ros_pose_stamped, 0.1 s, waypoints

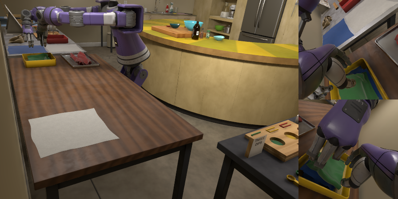R 588 -230 999, 7 15 -99, 9 98 15, 40, tips 15 20 124, 24 75 125, 6 75 126, -10 40 66. L 503 -211 1003, 6 16 -99, -5 99 16, 41, tips 15 -19 124, 24 -75 125, 6 -75 125, -10 -40 66. Base. Camera 800 1621 1409, -51 -75 -41, -84 53 8
right_pose: {position: {x: 0.5877, y: -0.2299, z: 0.9988}, orientation: {x: 0.046, y: 0.996, z: 0.076, w: 0.029}}
right_gripper: {position: 0.0400}
right_thumb: {thumb_x: 0.0147, thumb_y: 0.0196, thumb_z: 0.1244}
right_index: {index_x: 0.0240, index_y: 0.0745, index_z: 0.1252}
right_middle: {middle_x: 0.0065, middle_y: 0.0746, middle_z: 0.1256}
right_ring: {ring_x: -0.0099, ring_y: 0.0398, ring_z: 0.0661}
left_pose: {position: {x: 0.5027, y: -0.2111, z: 1.0034}, orientation: {x: -0.022, y: 0.996, z: 0.080, w: 0.029}}
left_gripper: {position: 0.0406}
left_thumb: {thumb_x: 0.0147, thumb_y: -0.0193, thumb_z: 0.1242}
left_index: {index_x: 0.0241, index_y: -0.0747, index_z: 0.1252}
left_middle: {middle_x: 0.0065, middle_y: -0.0750, middle_z: 0.1250}
left_ring: {ring_x: -0.0098, ring_y: -0.0401, ring_z: 0.0659}
base: {forward: 0.0000, left: 0.0000, turn_left: 0.000}

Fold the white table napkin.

right_pose: {position: {x: 0.5881, y: -0.2170, z: 1.0113}, orientation: {x: 0.094, y: 0.993, z: 0.062, w: 0.028}}
right_gripper: {position: 0.0421}
right_thumb: {thumb_x: 0.0148, thumb_y: 0.0184, thumb_z: 0.1243}
right_index: {index_x: 0.0240, index_y: 0.0754, index_z: 0.1251}
right_middle: {middle_x: 0.0064, middle_y: 0.0753, middle_z: 0.1256}
right_ring: {ring_x: -0.0099, ring_y: 0.0394, ring_z: 0.0654}
left_pose: {position: {x: 0.5024, y: -0.1785, z: 1.0134}, orientation: {x: -0.075, y: 0.995, z: 0.064, w: 0.019}}
left_gripper: {position: 0.0418}
left_thumb: {thumb_x: 0.0148, thumb_y: -0.0181, thumb_z: 0.1242}
left_index: {index_x: 0.0241, index_y: -0.0755, index_z: 0.1252}
left_middle: {middle_x: 0.0064, middle_y: -0.0758, middle_z: 0.1250}
base: {forward: 0.0000, left: 0.0003, turn_left: 0.001}
